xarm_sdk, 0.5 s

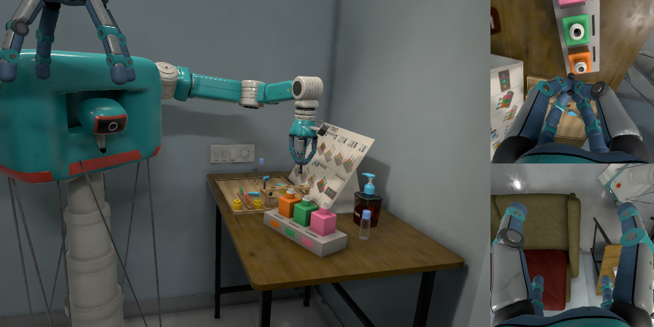R 513 -319 1216, 0 0 -100, 0 100 0, 126, tips 0 -73 123, 72 0 123, 0 72 123, -72 0 123. L 504 387 969, -1 0 -100, 24 -97 0, 3, tips 0 6 123, 9 0 124, 0 -10 123, -7 0 124. Base. Camera 895 -562 1222, -51 82 -26, 84 53 3
right.set_servo_cartesian([512.9, -319.1, 1215.6, -180.0, 0.0, 180.0])
right.set_gripper_position(850)
right.move_thumb(0.0, -72.6, 123.2)
right.move_index(72.4, 0.0, 123.3)
right.move_middle(0.0, 72.4, 123.3)
right.move_ring(-72.4, 0.0, 123.3)
left.set_servo_cartesian([503.6, 387.4, 968.9, 179.9, 0.5, 13.9])
left.set_gripper_position(21)
left.move_thumb(0.0, 6.5, 123.2)
left.move_index(8.9, 0.0, 123.6)
left.move_middle(0.0, -10.0, 122.6)
left.move_ring(-7.0, 0.0, 124.2)
base.move(0.0, 0.0, 0.0)

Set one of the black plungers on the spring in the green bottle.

right.set_servo_cartesian([513.0, -319.2, 1215.5, -180.0, 0.0, 180.0])
left.set_servo_cartesian([544.7, 351.7, 954.1, 179.9, 0.2, 13.9])
left.set_gripper_position(0)
left.move_thumb(0.0, -1.7, 118.8)
left.move_index(-6.1, 1.0, 115.6)
left.move_middle(0.0, 2.2, 116.2)
left.move_ring(9.0, 1.0, 114.2)
base.move(-0.2, 0.0, 0.0)
